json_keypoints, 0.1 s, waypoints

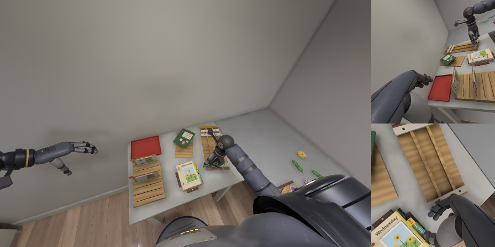R 379 -237 84, -12 68 -72, 18 -70 -69, 28, tips 14 25 124, 23 68 125, 7 69 125, -10 41 66, -21 40 59. L 484 314 281, 0 -24 -97, -51 84 -21, 96, tips 15 12 123, 21 -106 124, 4 -106 125, -13 -107 122, -28 -104 102. Base. Camera 125 -25 771, 64 -21 -74, -31 -95 0
{"right": {"points": [394.4, -318.8, 170.6, 374.9, -220.1, 100.7, 383.8, -253.9, 67.3], "thumb": [14.5, 25.1, 124.5], "index": [23.4, 68.1, 125.5], "middle": [6.8, 68.8, 125.3], "ring": [-10.1, 40.5, 66.1], "little": [-21.1, 39.6, 59.2]}, "left": {"points": [484.2, 343.2, 397.7, 455.0, 362.5, 269.1, 513.6, 265.4, 293.6], "thumb": [15.1, 12.0, 123.1], "index": [21.1, -105.7, 124.2], "middle": [4.0, -106.2, 125.3], "ring": [-12.5, -106.9, 121.5], "little": [-28.1, -104.4, 102.2]}, "base": [0.0, 0.0, 0.000]}

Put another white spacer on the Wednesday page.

{"right": {"points": [406.2, -309.7, 198.7, 368.8, -235.9, 108.5, 389.9, -271.9, 83.4], "thumb": [14.6, 24.7, 124.5], "index": [23.4, 68.3, 125.5], "middle": [6.8, 68.9, 125.2], "ring": [-10.1, 40.5, 64.3], "little": [-21.6, 39.6, 58.6]}, "left": {"points": [483.6, 343.3, 397.6, 454.5, 362.6, 269.0, 514.2, 266.2, 293.3]}, "base": [0.0, 0.0, 0.001]}
